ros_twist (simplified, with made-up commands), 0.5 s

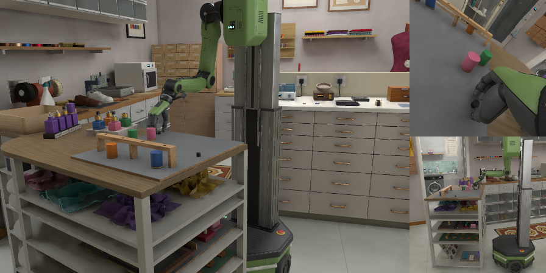R 451 -227 908, 0 0 -100, 98 -20 0, 28, tips 15 26 124, 24 69 125, 6 68 125, -10 40 66. Base. Camera 1655 837 1260, -81 -54 -24, -55 83 -2

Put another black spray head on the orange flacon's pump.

twist: {linear: {x: 0.000, y: 0.000, z: 0.000}, angular: {x: 0.00, y: 0.00, z: 0.00}}
gripper: {position: 0.013}
thumb: {thumb_x: 0.000, thumb_y: 0.013, thumb_z: 0.000}
index: {index_x: 0.000, index_y: -0.018, index_z: 0.000}
middle: {middle_x: 0.000, middle_y: -0.020, middle_z: 0.000}
ring: {ring_x: 0.000, ring_y: 0.000, ring_z: 0.000}
cmd_vel: {linear: {x: 0.000, y: 0.000}, angular: {z: 0.000}}
